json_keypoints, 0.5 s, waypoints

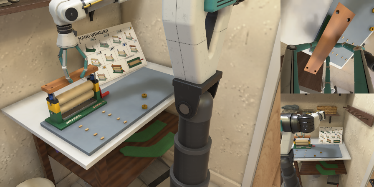R 590 12 206, 1 -2 -100, -100 0 -1, 61, tips 0 -45 199, 28 18 199, -27 18 198. Base. Camera -306 624 706, 56 -67 -49, -77 -63 -3
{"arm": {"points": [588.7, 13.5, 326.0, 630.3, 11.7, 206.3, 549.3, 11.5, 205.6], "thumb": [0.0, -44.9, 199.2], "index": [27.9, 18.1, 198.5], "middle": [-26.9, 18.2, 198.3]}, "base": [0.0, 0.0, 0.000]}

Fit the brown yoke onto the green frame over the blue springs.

{"arm": {"points": [587.9, 14.0, 313.4, 622.0, 12.3, 193.8, 556.5, 12.1, 193.1], "thumb": [0.0, -23.4, 195.9], "index": [26.2, 3.3, 196.5], "middle": [-25.0, 3.1, 196.3]}, "base": [0.0, 0.1, 0.000]}
